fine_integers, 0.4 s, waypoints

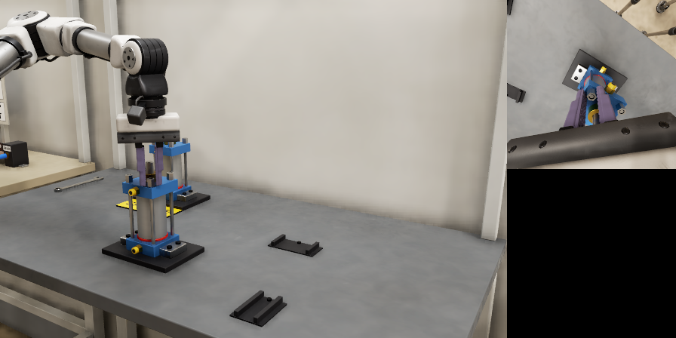R 516 -231 168, 0 0 -100, -69 72 0, 18. Base. Camera -179 -897 430, 82 52 -25, 53 -85 0
51638,-23067,16796,-11757,29129,51,1825,0,0,0

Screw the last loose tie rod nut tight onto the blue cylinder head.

51603,-23056,16818,-13761,28240,51,25,-8,-15,0
